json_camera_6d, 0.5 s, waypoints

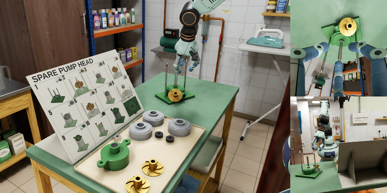R 173 -130 1025, 2 69 72, -96 -19 21, 45, tips 0 -31 147, 26 15 146, -26 15 146. Base. Camera 1296, 1 -91 -42
{"arm": {"position": [0.173, -0.130, 1.025], "rotation": [-0.287, 0.693, -0.661, -0.958, -0.194, 0.212], "gripper": 0.045, "thumb": [0.000, -0.031, 0.147], "index": [0.026, 0.015, 0.146], "middle": [-0.026, 0.015, 0.146]}, "base": [0.000, 0.000, 0.000]}

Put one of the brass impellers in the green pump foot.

{"arm": {"position": [0.145, -0.045, 1.030], "rotation": [-0.291, 0.888, -0.357, -0.956, -0.254, 0.147], "gripper": 0.044, "thumb": [0.000, -0.031, 0.147], "index": [0.027, 0.015, 0.147], "middle": [-0.026, 0.015, 0.146]}, "base": [0.000, 0.000, 0.000]}
